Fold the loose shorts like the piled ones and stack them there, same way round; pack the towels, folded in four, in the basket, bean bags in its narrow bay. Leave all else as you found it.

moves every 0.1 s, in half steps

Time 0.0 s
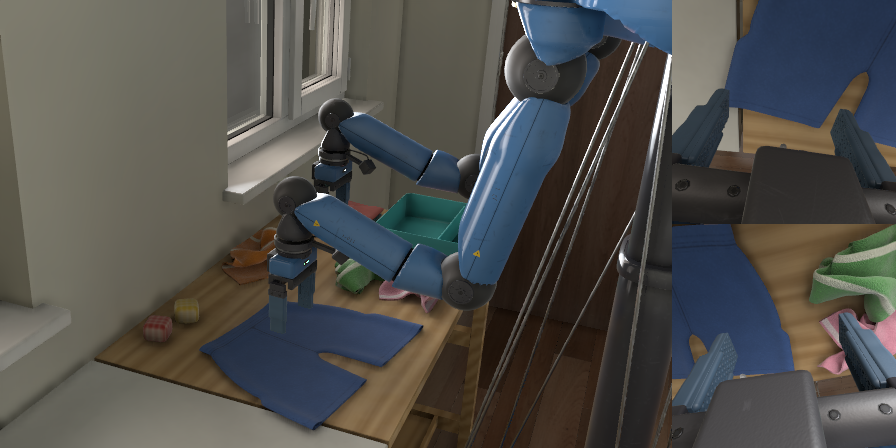C523 R509666655500600500542500591094e583633639 L492679564500600500542500591094e564643539

hold
R503498512500504500500
R508496529500508500500
R511494553500514502500
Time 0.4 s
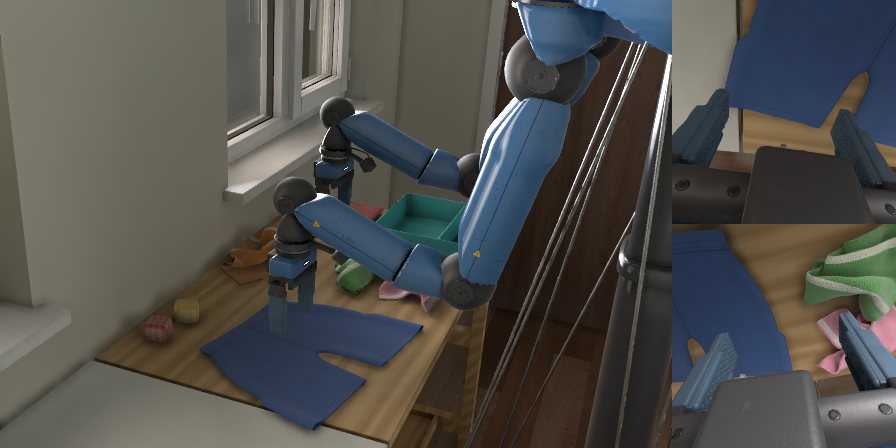C523 R510666659500600500546500589094e583633640 L492679564500600500542500591094e564643539

R514492575500520502500
R517492587502522502500
R519490586502522500500
R521488586500524500500
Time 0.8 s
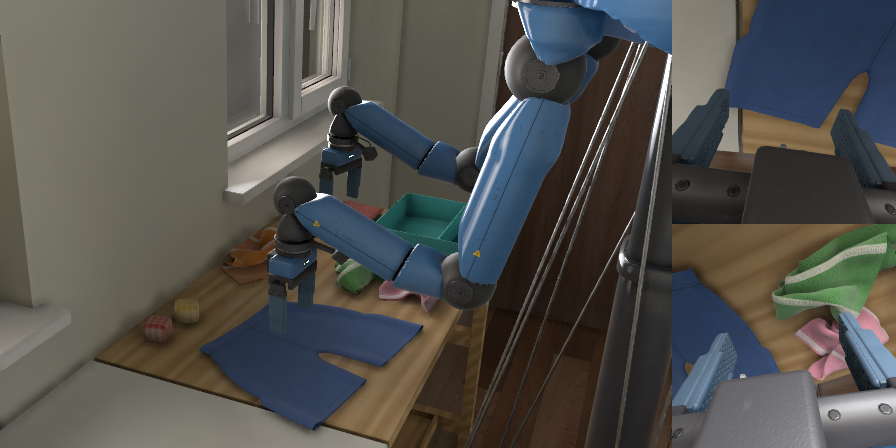C523 R514664678499600501561500580094e584632647 L492679565500600500542500591094e564643539

R521488586500524500500
R521488586502522500500
R523486586502522500500
R521486586502524500500
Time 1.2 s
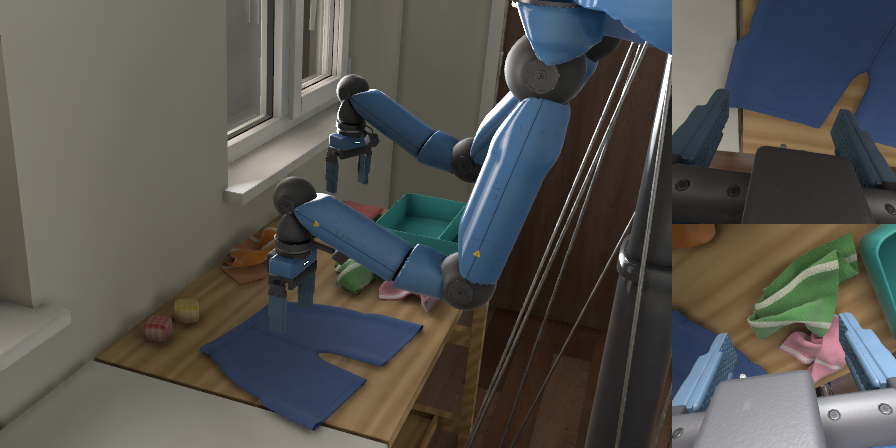C523 R518661697499600501574500568094e583629656 L492679564500600500542500591094e564643539

R521488586502524500500
R519490586502522502500
R519490584502522502500
R519488586502524502500
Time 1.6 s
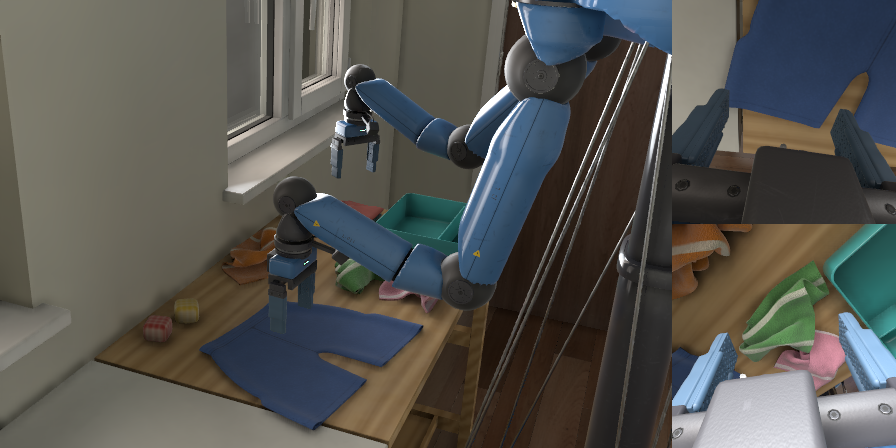C523 R523659716499600502585500553094e583624665 L492679565500600500542500591094e564643539

R521488586500524500500
R521488586500522500500
R521488586502522502500
R518490574502520502500
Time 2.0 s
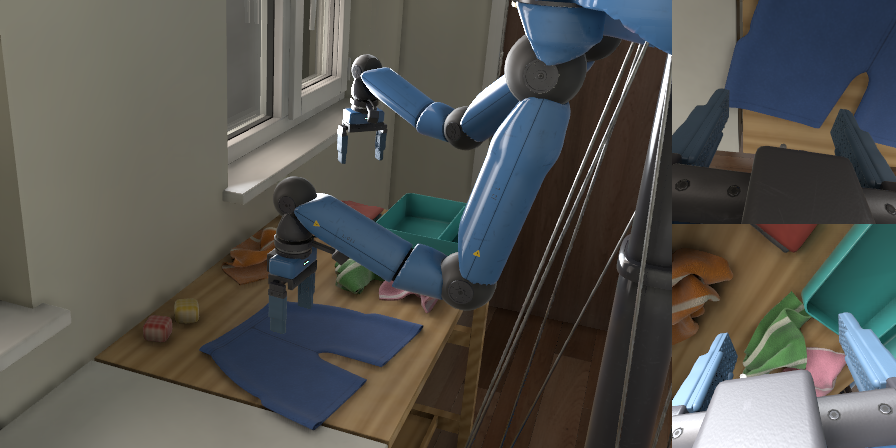C523 R527657735499600502593500538094e582617676 L492679565500600500542500591094e564643539

R513492555502516500500
R508494533502510500500
hold
R500498502
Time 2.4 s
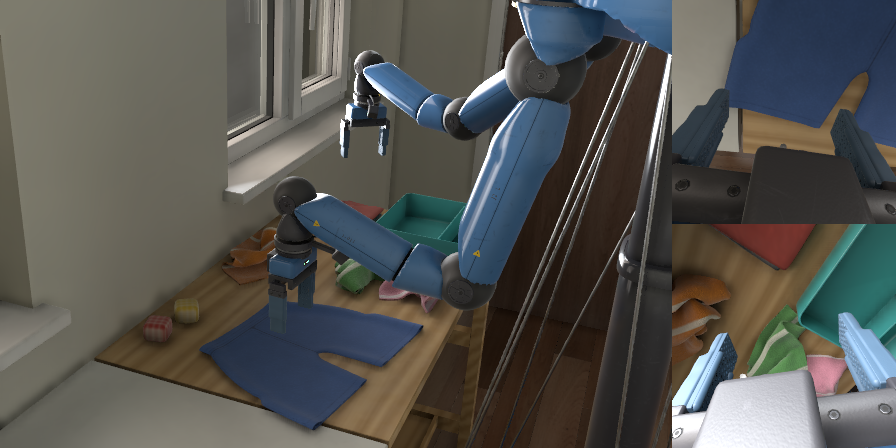C523 R528656741499600503595500532094e582613681 L492679565500600500542500591094e564643539

hold
hold
B500499503
B499498512
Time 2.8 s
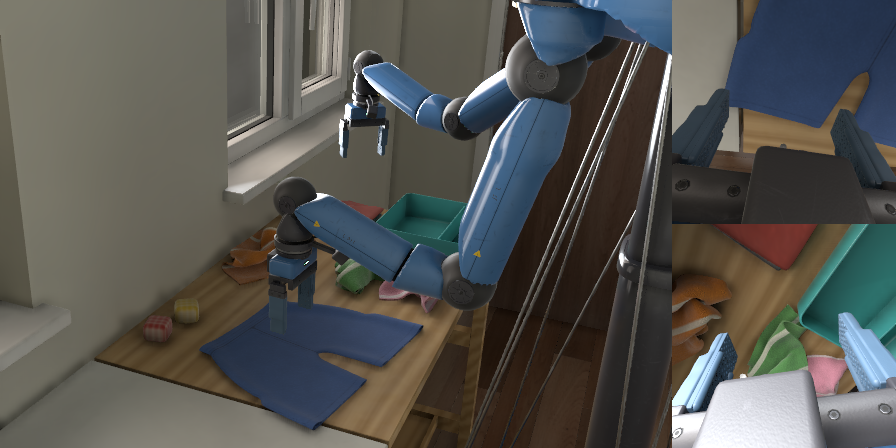C523 R527656741499600503594500533094e581613681 L492679564500600500542500591094e564643538

B498495525
B498493537
B497491547
B496489556
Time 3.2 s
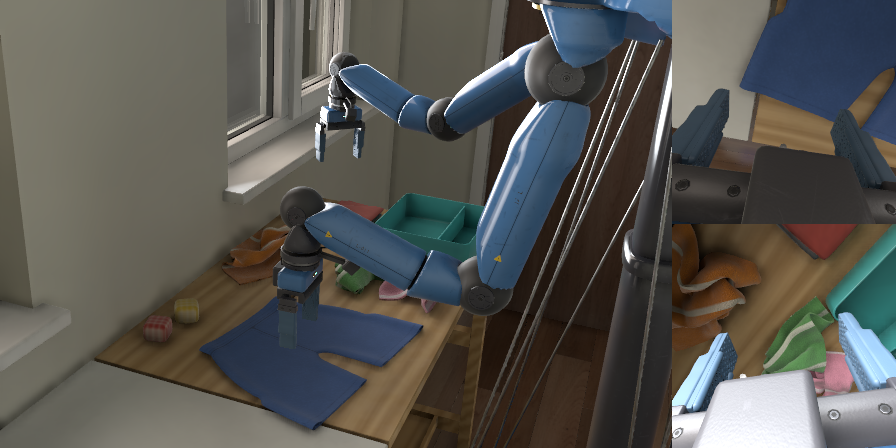C523 R509656730498600503590500544094e572613678 L497679550500600500530500595094e570643535

B496487564
L502498500 B496486570
B496486574
B496485576
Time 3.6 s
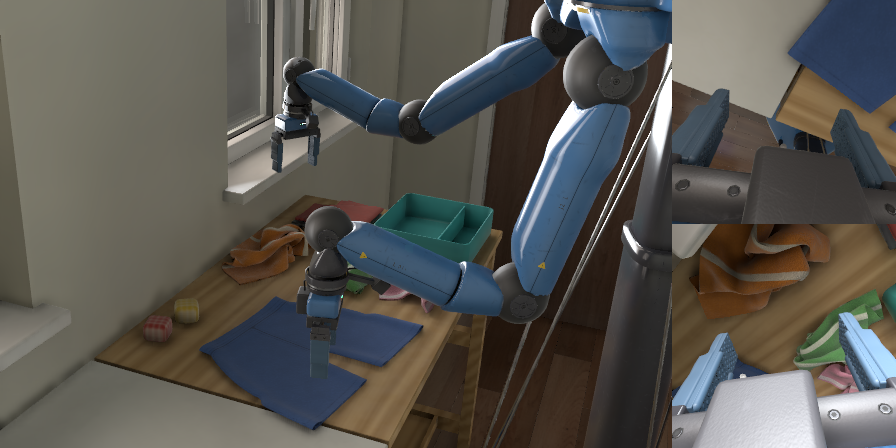C523 R482656707498600503578500563094e555613670 L509679528500600500509500600094e583643529

B496485575
B496486571
B496487567
B497488561
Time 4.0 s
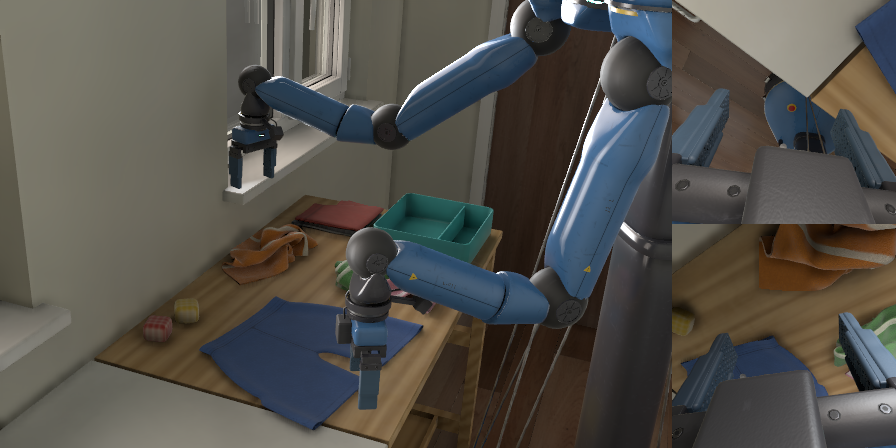C523 R460656678497600502563500578094e539613658 L525679510500600500487500599094e598643527

B497490552
B497492542
B498494531
B499496519
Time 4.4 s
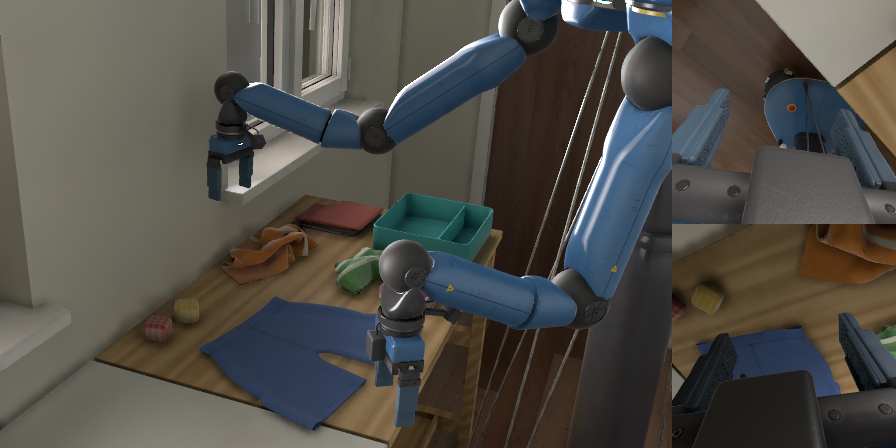C523 R451656661497600502553500585094e531613649 L535679501500600500476500597094e607643527

hold
hold
hold
hold
R500500500 L500502500
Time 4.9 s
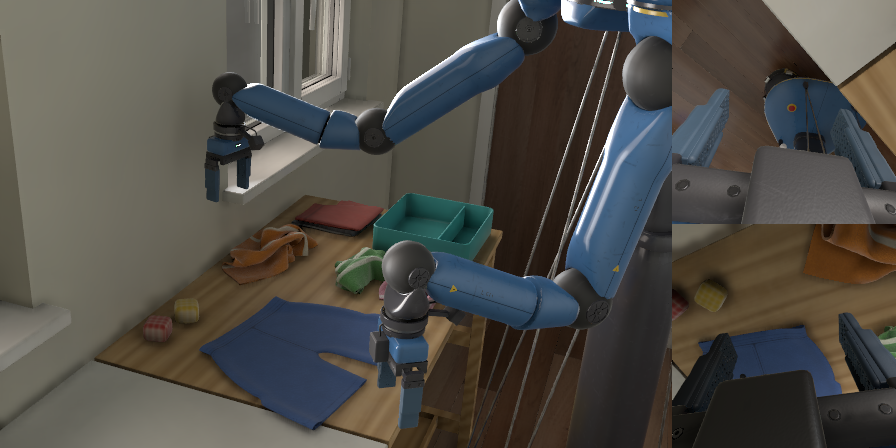C523 R451656660497600502553500585094e530613648 L536679501500600500475500597094e608643527

R500510500e500512500 L500510500e500512500
R500526500e500528500 L502526500e500528500
R502542500e500540500 L500540500e502540500
R500550500e502544500 L500550500e502542502
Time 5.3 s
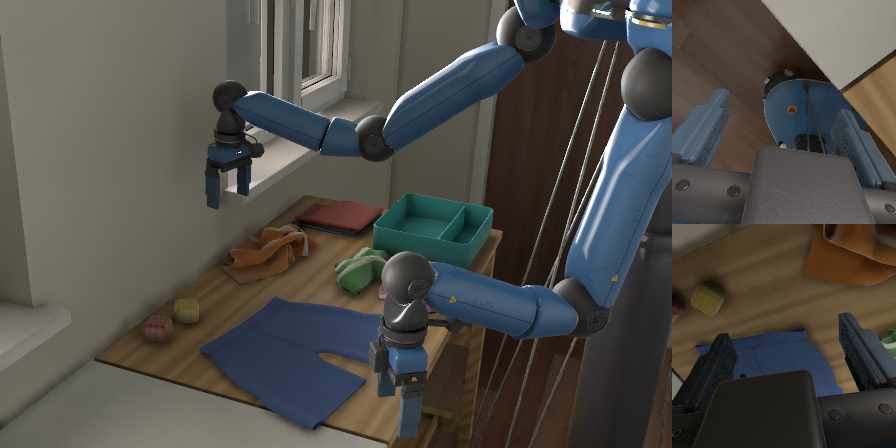C523 R451662661497600502553500585094e530618648 L536684501500600500475500597094e608648527

R500552500e502544500 L500552500e502542502
R500544500e500542500 L500544500e502540500
R500536500e500540500 L502536500e500540500
R500526500e498538500 L502526500e498540498
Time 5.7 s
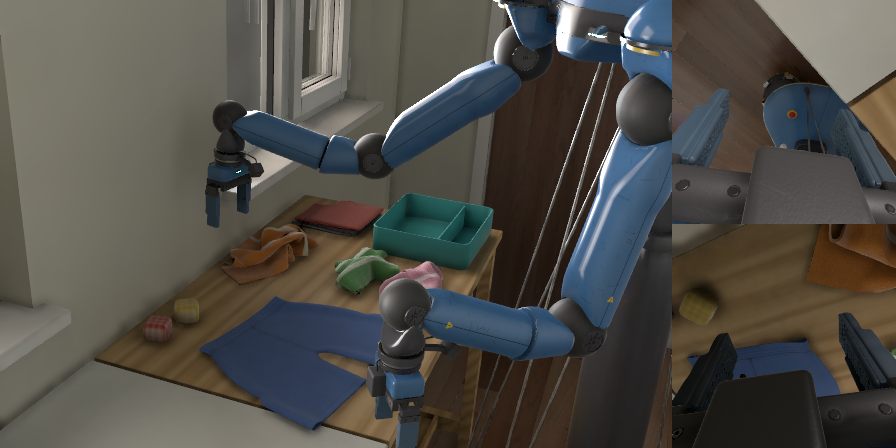C523 R451672661497600502553500585094e530627648 L535695501500600500475500597094e608657527

Re498524500 L500512500e496526499
hold
hold
hold
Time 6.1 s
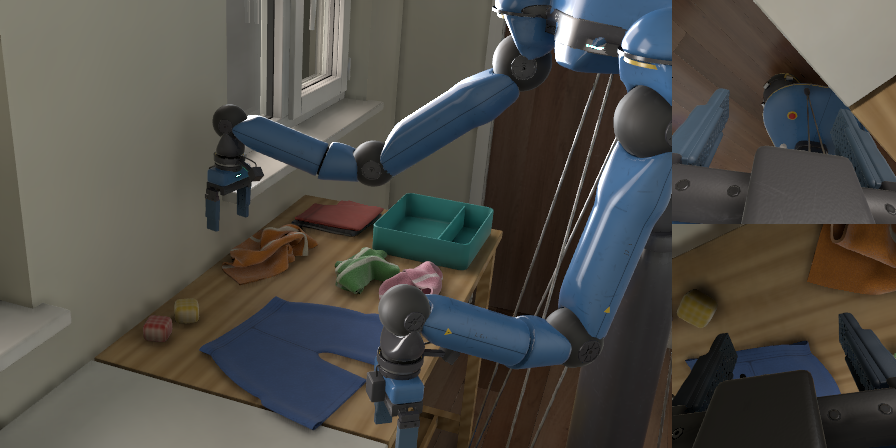C523 R451673661497600502553500585094e530630648 L535696501500600500475500597094e607661527

hold
R503502477 L489500511500504500500
R504502451502500502493 L477500523500510502493
R505504427504500503500 L464500533502518504500
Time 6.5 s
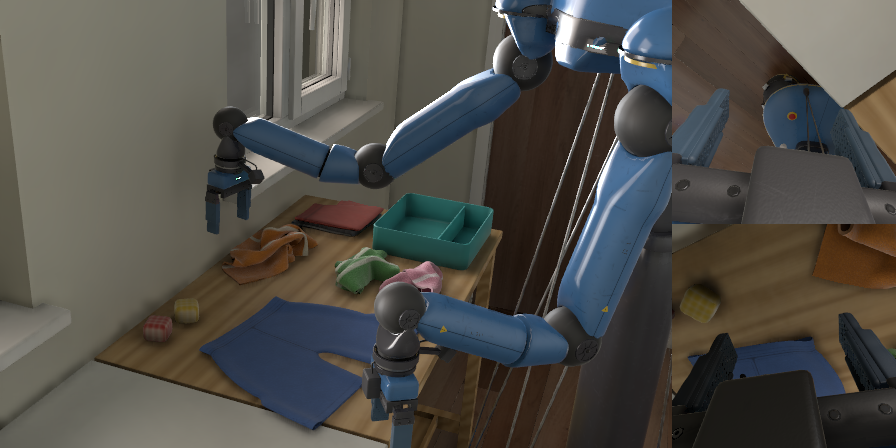C523 R451673656496600502553500585094e531632645 L533696503499600500479500598094e606660527

R509506410504500503488 L457502540502522504488
R508508404502500504500 L455502542502522504500
R507514408503500506486 L455500542501522504488
R506516417505500505500 L457500542501524504500
